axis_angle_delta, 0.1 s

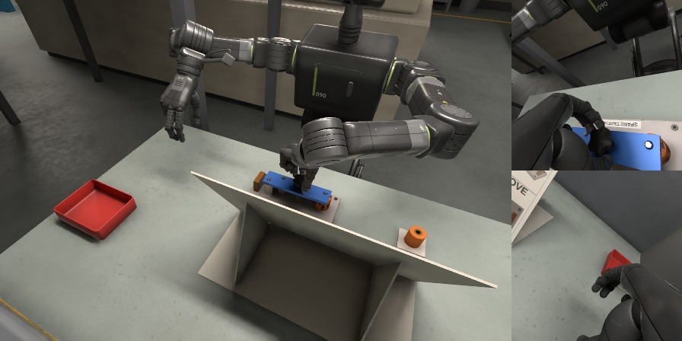R 519 -288 993, 0 0 -100, 100 1 0, 62, tips 15 8 124, 24 85 126, 6 85 125, -10 40 66, -21 39 60. L 508 33 938, 0 -1 -100, 81 59 -1, 35, tips 15 -21 125, 24 -71 126, 6 -71 125, -10 -40 66, -22 -39 59. Base. Camera 1004 149 1426, -66 -32 -68, -44 90 1

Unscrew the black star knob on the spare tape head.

right position: 0.0 0.1 0.0; gripper: 6.2; thumb: 0.0 0.0 0.0; index: 0.0 0.0 0.0; middle: 0.0 0.0 0.0; little: 0.0 0.0 0.0
left position: 0.0 0.0 0.0; rotation: 0.06 -0.02 1.00 8.4; gripper: 1.5; thumb: 0.3 -3.4 -1.2; index: -0.2 1.6 -0.5; middle: -0.1 1.5 -0.6; ring: 0.0 0.0 -0.3; little: 0.1 0.0 -0.3
base: 0.0 0.0 0.0
